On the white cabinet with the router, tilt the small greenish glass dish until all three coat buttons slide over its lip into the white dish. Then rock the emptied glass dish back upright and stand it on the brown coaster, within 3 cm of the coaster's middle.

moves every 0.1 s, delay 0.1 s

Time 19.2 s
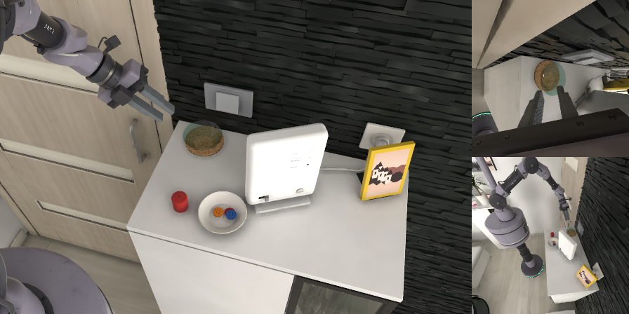C552 R461685425564577504577436504038e418577366

R499492501
R500498500
hold
hold
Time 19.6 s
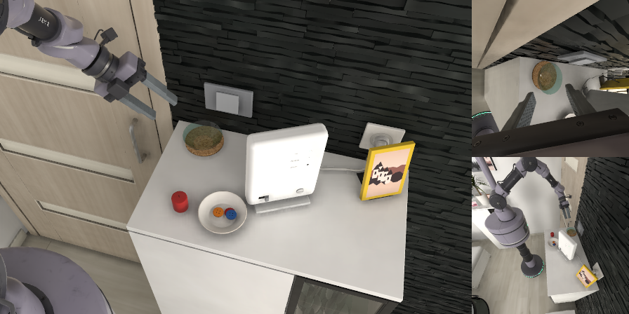C552 R461682425564577504577436505060e417574364

hold
hold
hold
hold
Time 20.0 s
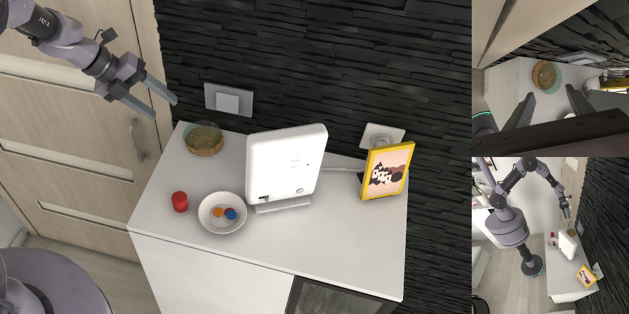C552 R461682425564577504577436505060e417574364

hold
hold
hold
hold
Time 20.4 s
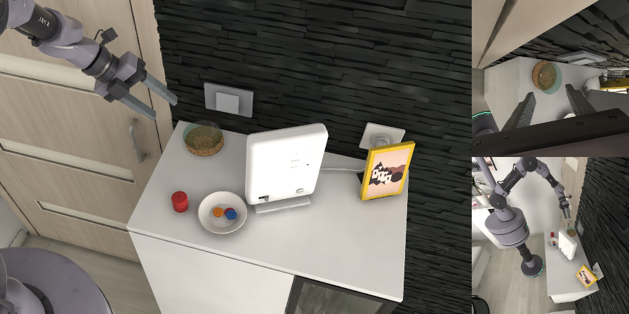C552 R461682424564577504577436505060e417574364

hold
hold
hold
hold
